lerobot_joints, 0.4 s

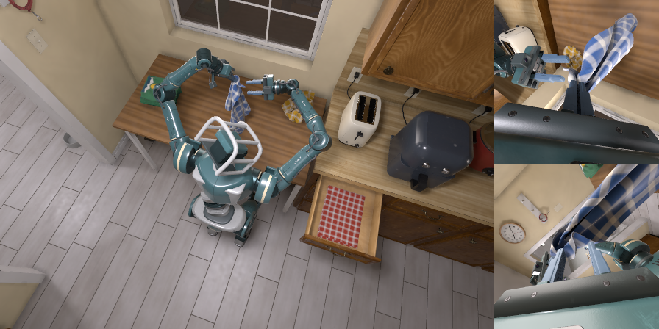R joints 134 30 -118 84 22 58 36, 432 33 1256, -21 96 -20, -39 -27 -88, 41. L joints 131 36 -70 85 -63 97 -121, 409 104 1306, 39 -45 -80, 20 89 -40, 3. Torso joints 312. Base. Camera -411 -260 2278, 40 14 -91, 36 -93 2
{"right_j1.pos": 134.2, "right_j2.pos": 29.9, "right_j3.pos": -117.6, "right_j4.pos": 84.1, "right_j5.pos": 22.2, "right_j6.pos": 58.4, "right_j7.pos": 36.2, "right_grip.pos": 37, "left_j1.pos": 131.0, "left_j2.pos": 36.2, "left_j3.pos": -69.8, "left_j4.pos": 85.2, "left_j5.pos": -63.4, "left_j6.pos": 96.8, "left_j7.pos": -121.2, "left_grip.pos": 2, "t1.pos": 312.1, "forward.pos": 0.0, "left.pos": 0.0, "turn_left.pos": 0.0}

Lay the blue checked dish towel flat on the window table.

{"right_j1.pos": 133.8, "right_j2.pos": 28.7, "right_j3.pos": -116.9, "right_j4.pos": 84.5, "right_j5.pos": 22.4, "right_j6.pos": 56.6, "right_j7.pos": 36.0, "right_grip.pos": 37, "left_j1.pos": 131.0, "left_j2.pos": 36.2, "left_j3.pos": -69.8, "left_j4.pos": 85.3, "left_j5.pos": -63.4, "left_j6.pos": 96.8, "left_j7.pos": -121.2, "left_grip.pos": 5, "t1.pos": 312.1, "forward.pos": 0.1, "left.pos": -0.1, "turn_left.pos": 0.0}
